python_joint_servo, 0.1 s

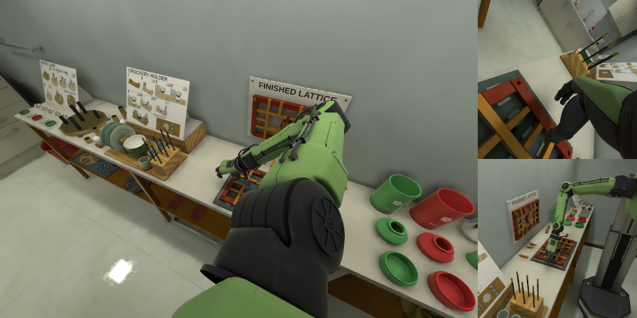R joints -49 79 98 -13 58, 337 -510 63, 6 -28 -96, 97 23 -1, 66, tips 14 6 124, 24 87 125, 6 87 125, -10 40 66. Torso joints 772. Base. Head -65 48. Camera 84 -72 746, 28 -61 -74, -91 -42 0
arm.servo_j([-0.862, 1.376, 1.710, -0.227, 1.008])
arm.gripper.move(0.066)
arm.move_thumb(0.014, 0.006, 0.124)
arm.move_index(0.024, 0.087, 0.125)
arm.move_middle(0.006, 0.087, 0.125)
arm.move_ring(-0.010, 0.040, 0.066)
torso.move(0.772)
base.move(0.000, 0.000, 0.000)
head.move(-1.134, 0.837)

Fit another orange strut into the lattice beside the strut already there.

arm.servo_j([-0.864, 1.379, 1.711, -0.228, 1.011])
arm.move_thumb(0.015, 0.006, 0.124)
arm.move_index(0.023, 0.087, 0.125)
arm.move_ring(-0.010, 0.039, 0.066)
base.move(0.050, 0.000, 0.000)
head.move(-1.131, 0.838)
